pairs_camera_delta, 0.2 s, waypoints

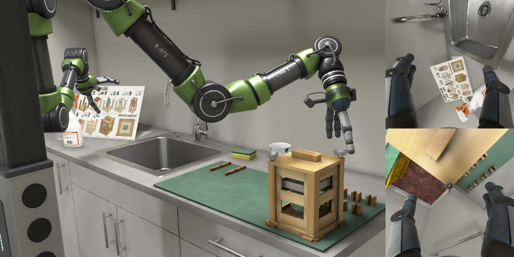R 395 31 1133, 17 96 24, 3 -24 97, 126, tips 0 -75 146, 12 74 147, -12 74 147. L -373 -141 1840, 53 35 77, -50 87 -5, 126, tips 0 75 145, 12 -74 147, -12 -74 147. Base. Camera 559, -5 -97 -23

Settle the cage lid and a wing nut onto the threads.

R: position x=-2 y=-9 z=-1 rotation rx=-0.6 ry=-7.0 rz=-0.6 grip=-3 thumb thumb_x=+0 thumb_y=+7 thumb_z=+0 index index_x=+0 index_y=-7 index_z=+0 middle middle_x=+0 middle_y=-7 middle_z=+0 | L: position x=+0 y=+0 z=+0 rotation rx=-0.1 ry=+0.0 rz=+0.0 index index_x=+0 index_y=+0 index_z=+0 middle middle_x=+0 middle_y=+0 middle_z=+0 | base forward=+0 left=+0 turn_left=+0.0
